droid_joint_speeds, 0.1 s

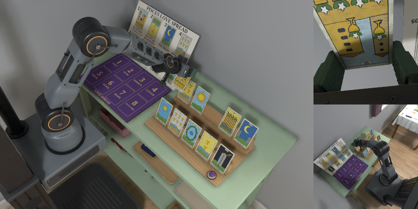R joints 15 29 107 -47 -11 37, 635 -121 206, 78 -5 -62, 3 100 -4, 70. Torso joints 522. Base. Camera -141 -736 1121, 45 47 -76, 72 -69 0

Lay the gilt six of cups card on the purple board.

[-0.53, 0.02, -0.03, 0.36, 0.55, -0.03, 0.27, 0.000, 0.000, 0.000, 0.00]
